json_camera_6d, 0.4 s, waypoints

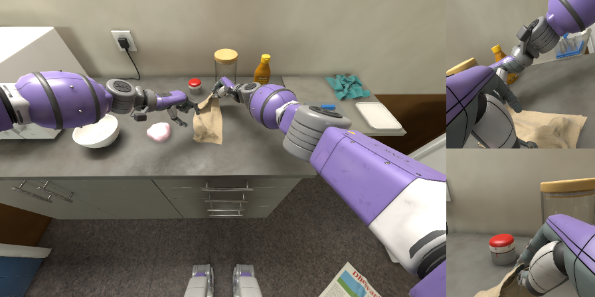R -46 -233 712, -69 24 68, -2 -95 32, 0, tips 9 45 121, 17 51 124, 6 45 63, -10 43 56. L -117 -111 591, 39 48 79, -70 71 -8, 30, tips 15 -16 124, 15 -77 125, 6 -43 74, -10 -40 66. Base. Head 0 54. Camera 1412, 0 -58 -81
{"right": {"position": [-0.046, -0.233, 0.712], "rotation": [-0.725, -0.207, -0.657, -0.017, -0.948, 0.317], "gripper": 0.000, "thumb": [0.009, 0.045, 0.121], "index": [0.017, 0.051, 0.124], "middle": [0.006, 0.045, 0.063], "ring": [-0.010, 0.043, 0.056]}, "left": {"position": [-0.117, -0.111, 0.591], "rotation": [0.592, 0.524, -0.612, -0.704, 0.706, -0.077], "gripper": 0.030, "thumb": [0.015, -0.016, 0.124], "index": [0.015, -0.077, 0.125], "middle": [0.006, -0.043, 0.074], "ring": [-0.010, -0.040, 0.066]}, "base": [0.000, 0.000, 0.000], "head": [-0.001, 0.950]}

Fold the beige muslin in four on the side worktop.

{"right": {"position": [-0.046, -0.232, 0.712], "rotation": [-0.725, -0.207, -0.656, -0.016, -0.948, 0.317], "gripper": 0.000, "thumb": [0.019, 0.071, 0.108], "index": [0.023, 0.024, 0.107], "middle": [0.006, 0.044, 0.063], "ring": [-0.010, 0.042, 0.056]}, "left": {"position": [-0.140, -0.127, 0.584], "rotation": [0.697, 0.367, -0.616, -0.527, 0.845, -0.093], "gripper": 0.027, "thumb": [0.015, -0.018, 0.124], "index": [0.015, -0.077, 0.125], "middle": [0.007, -0.044, 0.074], "ring": [-0.010, -0.040, 0.067]}, "base": [0.000, -0.001, 0.000], "head": [-0.001, 0.949]}
